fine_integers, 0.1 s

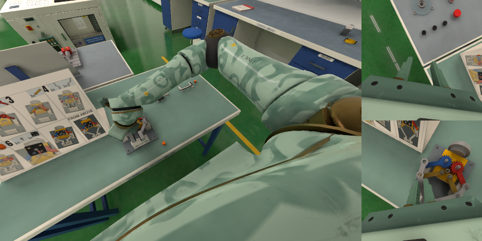R 440 40 98, 35 31 -89, 66 -75 0, 11. L 279 596 231, 29 36 -89, 79 -61 1, 44. Base. Camera 121 -37 528, 47 -29 -83, -52 -85 0
44011,3998,9775,-27075,-10258,-6646,1080,27901,59631,23073,-25785,-12668,-6297,4397,0,0,0

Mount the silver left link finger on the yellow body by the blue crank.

44078,3883,9634,-27098,-10208,-6626,0,27908,59653,23053,-25785,-12669,-6299,4398,-13,6,0
